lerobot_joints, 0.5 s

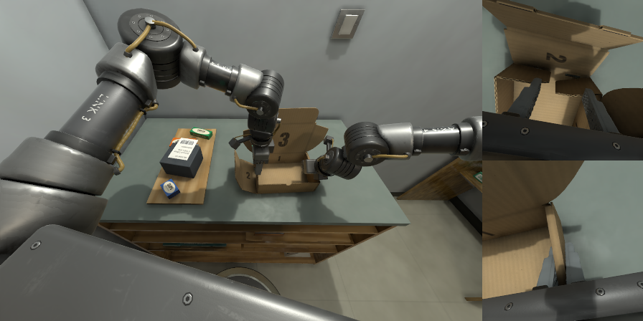R joints 101 25 -119 115 -50 -33 -24, 571 -140 27, 54 16 -82, 29 -96 0, 10. L joints 108 5 -113 98 -67 12 108, 507 55 71, 6 1 -100, 96 28 6, 61. Torso joints 719. Base. Head 14 49. Camera 120 20 532, 64 16 -75, 25 -97 0
{"right_j1.pos": 100.8, "right_j2.pos": 25.4, "right_j3.pos": -119.3, "right_j4.pos": 114.5, "right_j5.pos": -50.3, "right_j6.pos": -32.7, "right_j7.pos": -24.4, "right_grip.pos": 9, "left_j1.pos": 108.5, "left_j2.pos": 5.3, "left_j3.pos": -113.1, "left_j4.pos": 98.2, "left_j5.pos": -67.1, "left_j6.pos": 12.3, "left_j7.pos": 108.2, "left_grip.pos": 55, "t1.pos": 718.9, "forward.pos": 0.0, "left.pos": 0.0, "turn_left.pos": 0.0, "pan.pos": 14.2, "tilt.pos": 49.2}

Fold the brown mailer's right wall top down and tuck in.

{"right_j1.pos": 98.5, "right_j2.pos": 25.9, "right_j3.pos": -119.8, "right_j4.pos": 113.6, "right_j5.pos": -47.8, "right_j6.pos": -34.8, "right_j7.pos": -26.9, "right_grip.pos": 25, "left_j1.pos": 107.7, "left_j2.pos": 5.0, "left_j3.pos": -113.5, "left_j4.pos": 97.1, "left_j5.pos": -66.9, "left_j6.pos": 13.0, "left_j7.pos": 107.1, "left_grip.pos": 57, "t1.pos": 716.5, "forward.pos": -0.2, "left.pos": 0.0, "turn_left.pos": 0.0, "pan.pos": 14.1, "tilt.pos": 49.2}
